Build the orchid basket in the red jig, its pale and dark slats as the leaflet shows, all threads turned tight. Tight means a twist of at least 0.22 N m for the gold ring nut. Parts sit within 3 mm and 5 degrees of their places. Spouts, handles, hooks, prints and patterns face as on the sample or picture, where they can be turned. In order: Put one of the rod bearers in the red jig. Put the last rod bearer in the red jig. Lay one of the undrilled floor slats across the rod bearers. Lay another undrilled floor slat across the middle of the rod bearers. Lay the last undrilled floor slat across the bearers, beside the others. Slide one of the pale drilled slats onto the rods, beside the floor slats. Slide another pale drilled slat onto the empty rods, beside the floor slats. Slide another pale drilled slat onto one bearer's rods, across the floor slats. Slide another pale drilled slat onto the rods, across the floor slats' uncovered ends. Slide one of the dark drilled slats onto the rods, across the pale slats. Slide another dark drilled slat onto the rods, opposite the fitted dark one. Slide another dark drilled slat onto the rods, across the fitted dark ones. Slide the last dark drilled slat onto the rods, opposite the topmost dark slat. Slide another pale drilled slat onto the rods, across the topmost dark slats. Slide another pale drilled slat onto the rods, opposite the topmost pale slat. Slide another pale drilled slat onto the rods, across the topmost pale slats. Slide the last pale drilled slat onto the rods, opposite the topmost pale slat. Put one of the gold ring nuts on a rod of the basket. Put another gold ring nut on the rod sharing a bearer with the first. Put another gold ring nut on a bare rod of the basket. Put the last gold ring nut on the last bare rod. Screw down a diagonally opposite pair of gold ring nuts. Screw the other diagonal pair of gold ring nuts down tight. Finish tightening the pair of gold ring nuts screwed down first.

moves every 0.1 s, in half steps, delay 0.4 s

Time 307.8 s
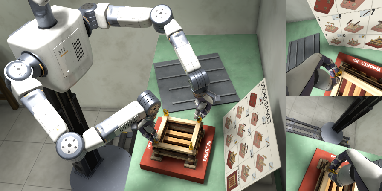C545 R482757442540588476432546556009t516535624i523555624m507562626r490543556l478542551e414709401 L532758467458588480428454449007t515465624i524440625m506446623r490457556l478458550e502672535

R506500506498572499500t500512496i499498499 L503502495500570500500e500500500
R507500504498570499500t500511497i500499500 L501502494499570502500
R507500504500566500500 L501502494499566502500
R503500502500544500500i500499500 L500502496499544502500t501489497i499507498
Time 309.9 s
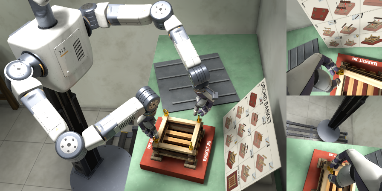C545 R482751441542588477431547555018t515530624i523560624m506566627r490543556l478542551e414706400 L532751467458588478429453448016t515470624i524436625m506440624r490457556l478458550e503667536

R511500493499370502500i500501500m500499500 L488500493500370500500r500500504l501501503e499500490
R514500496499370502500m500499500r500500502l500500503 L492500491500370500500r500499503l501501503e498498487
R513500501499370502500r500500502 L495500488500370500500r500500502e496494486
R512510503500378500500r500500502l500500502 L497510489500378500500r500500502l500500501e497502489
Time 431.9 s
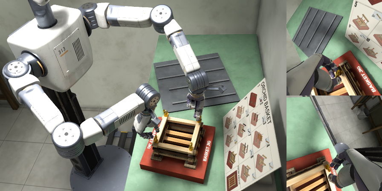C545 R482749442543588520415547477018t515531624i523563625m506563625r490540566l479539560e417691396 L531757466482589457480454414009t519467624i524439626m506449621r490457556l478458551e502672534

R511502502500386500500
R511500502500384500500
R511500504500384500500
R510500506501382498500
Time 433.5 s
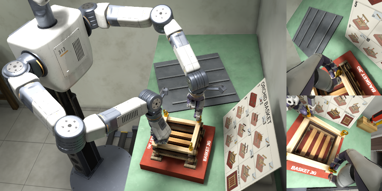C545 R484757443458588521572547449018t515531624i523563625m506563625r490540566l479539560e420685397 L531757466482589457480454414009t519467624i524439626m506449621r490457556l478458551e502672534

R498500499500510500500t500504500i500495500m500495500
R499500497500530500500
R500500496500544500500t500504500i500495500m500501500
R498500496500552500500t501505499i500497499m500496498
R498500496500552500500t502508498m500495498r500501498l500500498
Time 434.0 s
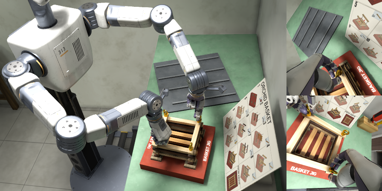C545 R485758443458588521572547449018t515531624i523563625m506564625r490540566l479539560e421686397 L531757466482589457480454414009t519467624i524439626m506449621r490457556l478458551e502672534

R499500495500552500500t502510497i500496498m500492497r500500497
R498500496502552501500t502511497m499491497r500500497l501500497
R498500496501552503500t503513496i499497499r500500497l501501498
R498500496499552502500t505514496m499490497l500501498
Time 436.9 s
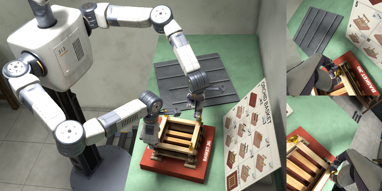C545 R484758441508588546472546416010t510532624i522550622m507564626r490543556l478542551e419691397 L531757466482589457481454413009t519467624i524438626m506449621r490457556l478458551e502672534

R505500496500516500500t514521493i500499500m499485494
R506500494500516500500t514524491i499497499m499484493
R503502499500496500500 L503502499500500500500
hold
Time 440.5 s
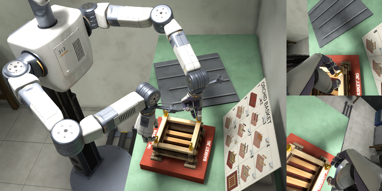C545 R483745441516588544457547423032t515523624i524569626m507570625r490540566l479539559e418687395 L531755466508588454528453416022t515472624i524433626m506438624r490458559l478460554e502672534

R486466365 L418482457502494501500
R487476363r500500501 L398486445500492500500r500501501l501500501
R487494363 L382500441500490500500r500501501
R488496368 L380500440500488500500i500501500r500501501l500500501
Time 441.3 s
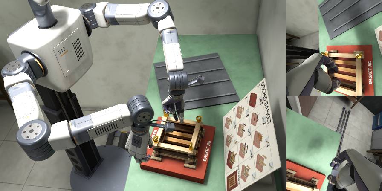C545 R479725400516588545457547423023t515528624i524565626m507566625r490540566l479539559e402671383 L508746454511588454533454418023t515472624i524434626m506434625r490460565l479460559e501664530

R499500481 L450514475500498500500t501495499i500503499m500503499r500500499
L469516486500498500500t500504501i500499500m500499501r500500501
R500500500 L487510495t500502501
L497504498m500499501
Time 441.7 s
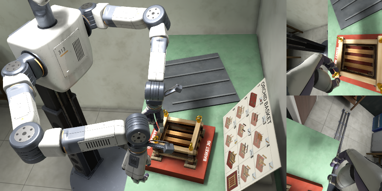C545 R477725384516588545457547423023t515528625i524565626m507566625r490540566l479539559e397671381 L488746444514588455538454420015t515467623i524438625m506437624r490460565l479460559e496663519

hold
hold
hold
L501514503
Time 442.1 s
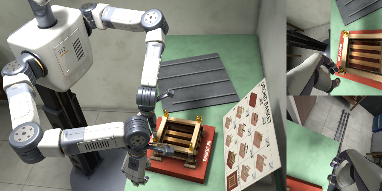C545 R477725382516588545457547423023t515528625i524565626m507566625r490540566l479539559e397671381 L482749441514588456539454421018t515470625i524437625m506437625r490460566l479460559e494665515

L500530504e500510500
L500538504e498512496
L499536502e498514496
L497530501
L498520499
L500512500
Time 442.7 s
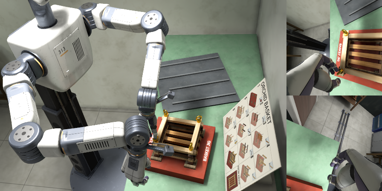C545 R477725382516588545457547423023t515528625i524565626m507566625r490540566l479539559e397671381 L482752442514588455539454421018t515470625i524437625m506437625r490460566l479460559e494666514

L500504500
hold
hold
hold
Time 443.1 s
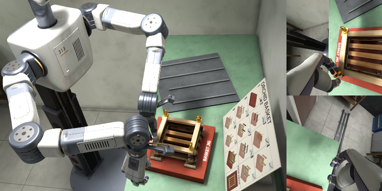C545 R477725382516588545457547423023t515528625i524565626m507566625r490540566l479539559e397671381 L482757442514588456539454421018t515470625i524437625m506437625r490460566l479460559e493669513

hold
L500500500498508499500t500495500i500504500m500505500
L502500501497520501500
L503500502499532502500i500504500
L503500502500536500500t500494498m500502498r500500499
L503502502500536500500t501486495i499505498m500505497r500500497l500500498
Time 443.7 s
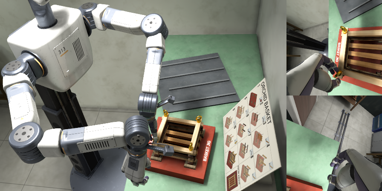C545 R477725382516588545457547423023t515528625i524565626m507566625r490540566l479539559e397671381 L482758442514588455539454421017t515470625i524437625m506437625r490460566l479460559e493669513

L503502502500536500500t502480493i498508497m500507497
L503502502500536500500t501482494m500505498r500500497l500500497
L503502502498538499500t500481493i499510497r500500497
L503502502498538499500t499483494i499509497r500500497l501500498
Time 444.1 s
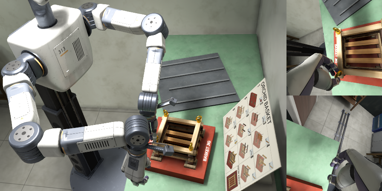C545 R477725382516588545457547423023t515528625i524565626m507566625r490540566l479539559e397671381 L482757442504588453522453415011t516467625i524439626m506442624r490460566l479460559e494669514

L503502502498536499500t498484494m500499500r500500497l501499498
L504504500500532500500t497485494i499508497r500500497l500499498
L503504502500524500500t497486495m500499501l500500498
L502504501500516500500t496484495r500499497l500500498
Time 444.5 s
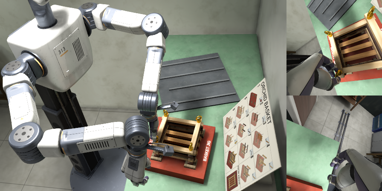C545 R477725382516588545457547423023t515528625i524565626m507566625r490540566l479539559e397671381 L482757442494588453504453412007t517466625i523438626m506448622r490460562l479460556e494669514

L502502501498512499500t497480493i500511497m500502500l500499498
L502502501498512499500t496479492m499502499
L502502501498514499500i500510497r499499499l500499499
L502504501498514499500t495482493i499509497
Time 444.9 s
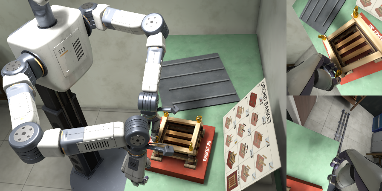C545 R477725382516588545457547423023t515528625i524565626m507566625r490540566l479539559e397671381 L482757443484588456485454413009t518467625i523438625m506447622r491460559l479460553e494669514

L502504501498512499500t495484494m500499500r499499499
L503504502499512502500r500498499
L502502501499512502500t494483494
L502502501499512502500t494481493
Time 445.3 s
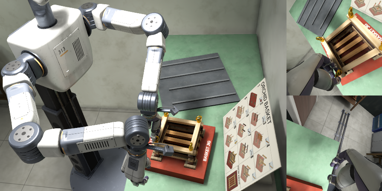C545 R477725382516588545457547423023t515528625i524565626m507566625r490540566l479539559e397671381 L482757443481588457477453414008t518466625i524438625m505449622r490459557l478458552e494669514

L502502501498514499500t495480492i499510497m500501499
L502502501498518499500
L502502501498526499500m500501500
L504502500498534499500t496479492
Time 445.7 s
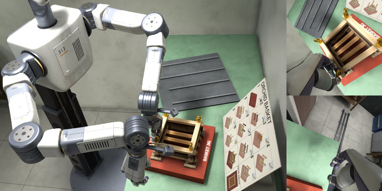C545 R477725382516588545457547423023t515528625i524565626m507566625r490540566l479539559e397671381 L482757443477588459471453416009t517467625i523438625m505448622r490457556l478458551e494669515

L504504500500538500500m500501500
L504504500499532502500
L504504500499524502500t495480493
L500500500500500500500t494481493i500510497m500499500
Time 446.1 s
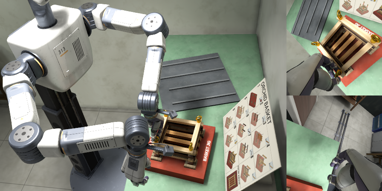C545 R477725382516588545457547423023t515528625i524565626m507566625r490540566l479539559e397671381 L482757443472588462460453421008t517466624i523438625m505449621r490457556l478458551e494669515

L500500500
hold
hold
hold
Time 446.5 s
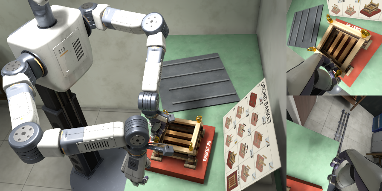C545 R477725382516588545457547423023t515528625i524565626m507566625r490540566l479539559e397671381 L483757443465588468446453430008t517467625i523438625m505450621r490457556l478458551e494669515

R500500500
L502502501497510501500t495478491i499513496m500502499
L503504502496524500500t495477491
L506504501496536500500
L507504500497540501500
L505504499500542500500
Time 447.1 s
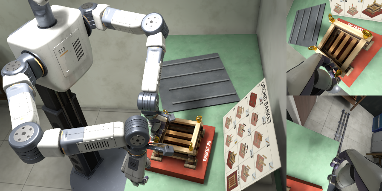C545 R477725382516588545457547423023t515528625i524565626m507566625r490540566l479539559e397671381 L482757443467589467449454427008t517466625i523437625m505449621r490457556l478458551e494669514

L505504499500542500500t495477490i498511496
L505504499497542501500
L505504499497540501500
L505502499499540502500
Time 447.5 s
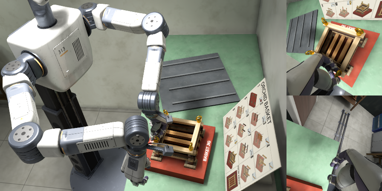C545 R476725382516588545457547423023t515528625i524565626m507566625r490540566l479539559e397671381 L483757443462588473437453438007t516466625i524438625m505450620r490457556l478458551e494669515

L505502499500542500500
L505504499498536499500
L505504499498526499500t492476490
L505504499497518501500
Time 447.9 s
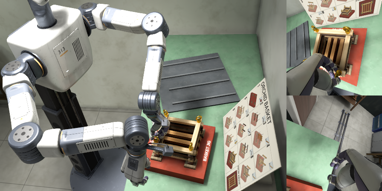C545 R476725382516588545457547423023t515528625i524565626m507566625r490540566l479539559e397671381 L483758443456588483423453457008t517467625i523438625m505450620r490457556l478458551e495669516

L505502499499516502500
L505502499499516502500t490475490
L504504498500516500500
L504504498498516499500
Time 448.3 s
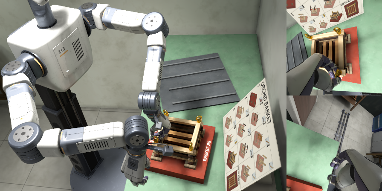C545 R476725382516588545457547423023t515528625i524565626m507566625r490540566l479539559e397671381 L483758444454588494415454474009t518468625i522438625m505450620r490457556l478458551e494669515

L504502498497516501500
L503502499500500500500
hold
hold
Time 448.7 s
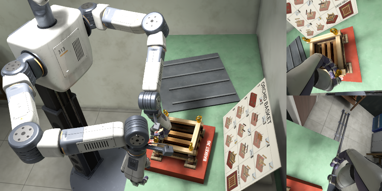C545 R476725382516588545457547423023t515528625i524565626m507566625r490540566l479539559e397671381 L483757444453588497414453481009t518468625i522438625m505450620r490457556l478458551e494669515

L503502499
hold
L502500501500500500500
hold
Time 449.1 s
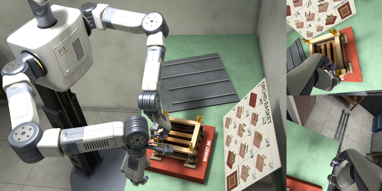C545 R476725382516588545457547423023t515528625i524565626m507566625r490540566l479539559e397671381 L483757443454589499413454483009t518468625i522438625m505450620r490457556l478458551e494669515

L503502499
hold
hold
L502502501t494487496i500506499
Lt500501500i500501500
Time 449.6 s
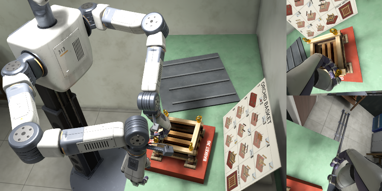C545 R476725382516588545457547423023t515528625i524565626m507566625r490540566l479539559e397671381 L483757444454589499413455482008t518467625i522437625m505450620r490457556l478458551e494669515

Lt500502500i500498500m500498500
R500500500 Lt499504500i500496500m500495501
Lt498505499i500493500m500490502r500501502l500501501
Lt496503499i501494500m500489503r500503503l500502504
Li501500500m501491503r500502506l500501503
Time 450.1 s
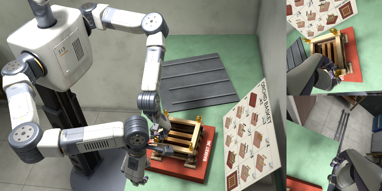C545 R476725382516588545457547423023t515528625i524565626m507566625r490540566l479539559e397671381 L483757444454589499413455482009t518468625i522437626m505450620r490457556l478458551e494669515

Lt498499500i501503500m501494503r500501504l501502503
L500500500499482502500m501496502l501501504
L499502502496450502500r500500502
L498500503496428502500r500500502l500499503
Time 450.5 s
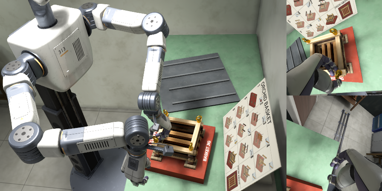C545 R476725382516588545457547423023t515528625i524565626m507566625r490540566l479539559e397671380 L484758444454589499413454482022t517473625i522431625m505441622r490458558l478459553e494669515

L495494504499426502500r500500502l500500502
L495484504500444500500r500500502
L496474502500472500500r500500502
L499466502r500500502
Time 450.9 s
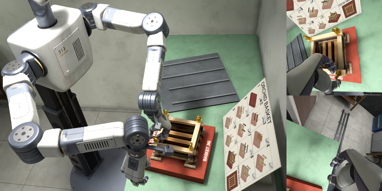C545 R476725382516588545457547423023t515528625i524565626m507566625r490540566l479539559e397671380 L484758443454588492416453471023t515473625i523434625m507435625r490460562l479461557e494669515

L500460500
L500460504499498497500
L492466514500494493500
L482476531498488483500
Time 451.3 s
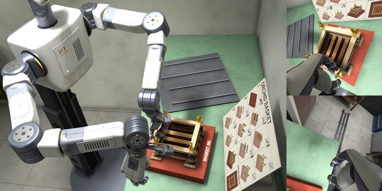C545 R476725382516588545457547423023t515528625i524565626m507566625r490540566l479539559e397671380 L483755443460588474433453443023t515473625i523434625m507435625r490460565l479461559e495668516

L467488553498480471500
L457512570498472455500e495474497
L449548579498464439500e488530470
L453582565499462430500
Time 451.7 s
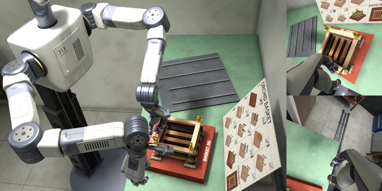C545 R477725382516588545457547423023t515528625i524565626m507566625r490540566l479539559e397671380 L483749444461588474433453442023t515473625i523434625m507435625r490460566l479461559e496663518

Re498502499 L463606541498464427500e457642422
L477604516498474439500e450666439
L484596507499482458500e458660473
L495570504501490475500e467608493
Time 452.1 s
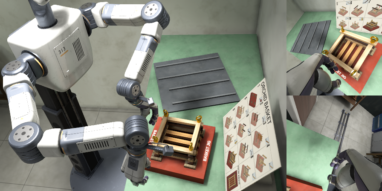C545 R476725382516588545457547423023t515528625i524565626m507566625r490540566l479539559e397671380 L477750457493595468434472431023t515473625i523434625m507435625r490460566l479461559e495660518

L497552505e481572505
L499530502e490538506
L500514500e497516505
hold
